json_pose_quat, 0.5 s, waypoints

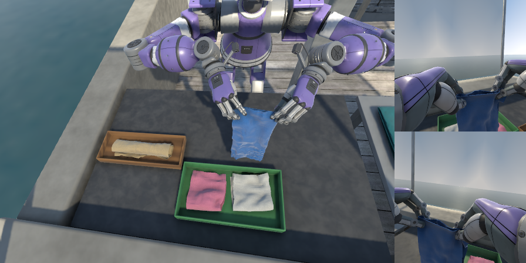R 530 -21 1121, 34 53 -78, 91 0 40, 0, tips 13 41 125, 26 48 125, 2 51 127, -13 47 122. L 529 82 1121, 32 -61 -73, -92 0 -40, 0, tips 17 -42 123, 21 -58 125, 4 -57 124, -12 -53 122. Base. Camera 921 -43 1647, -51 -16 -85, -14 98 -11
{"right": {"position": [0.530, -0.021, 1.121], "rotation": [0.050, -0.626, -0.704, -0.331], "gripper": 0.000, "thumb": [0.013, 0.041, 0.125], "index": [0.026, 0.048, 0.125], "middle": [0.002, 0.051, 0.127], "ring": [-0.013, 0.047, 0.122]}, "left": {"position": [0.529, 0.082, 1.121], "rotation": [0.084, 0.609, -0.702, 0.360], "gripper": 0.000, "thumb": [0.017, -0.042, 0.123], "index": [0.021, -0.058, 0.125], "middle": [0.004, -0.057, 0.124], "ring": [-0.012, -0.053, 0.122]}, "base": [0.000, 0.000, 0.000]}

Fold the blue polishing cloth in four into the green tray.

{"right": {"position": [0.529, -0.023, 1.123], "rotation": [0.048, -0.627, -0.705, -0.328], "thumb": [0.018, 0.069, 0.112], "index": [0.019, 0.035, 0.119], "middle": [0.005, 0.040, 0.121], "ring": [-0.013, 0.048, 0.122]}, "left": {"position": [0.528, 0.082, 1.122], "rotation": [0.082, 0.611, -0.700, 0.361], "thumb": [0.018, -0.065, 0.112], "index": [0.020, -0.041, 0.119], "middle": [0.004, -0.052, 0.122]}, "base": [0.012, 0.006, 0.000]}
